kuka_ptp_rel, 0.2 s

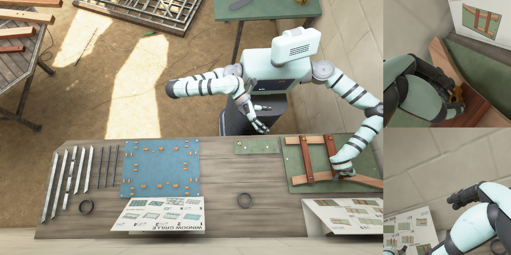R joints 75 90 -16 138 -114 66 -70, 376 -117 1336, 23 91 -35, 97 -25 -1, 81, tips 13 -10 103, 18 89 104, 3 90 105. L joints 81 64 -84 92 98 -116 165, 545 361 940, 2 3 -100, -21 -98 -3, 9, tips 13 -26 105, 20 -48 105, 5 -48 105. Torso joints 263. Base. Camera 707 -390 2136, -36 -4 -93, 1 100 -5

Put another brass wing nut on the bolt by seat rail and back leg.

R: PTP_REL {A1 -0.06, A2 0.01, A3 0.02, A4 -0.02, A5 0.02, A6 -0.04, A7 -0.02}
L: PTP_REL {A1 -0.30, A2 -0.23, A3 0.01, A4 -0.37, A5 -0.15, A6 0.31, A7 -0.05}
L: GRIP(0.0)
